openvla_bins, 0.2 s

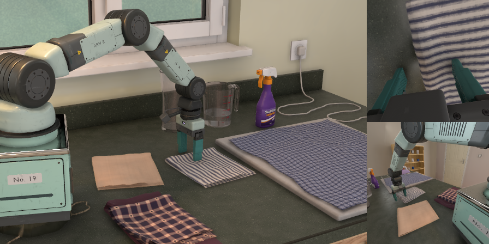R 21 100 1945, -1 94 33, 56 28 -78, 75. Camera 767, 2 -94 -34

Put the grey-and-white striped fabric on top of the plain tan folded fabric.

128 128 128 128 128 127 204
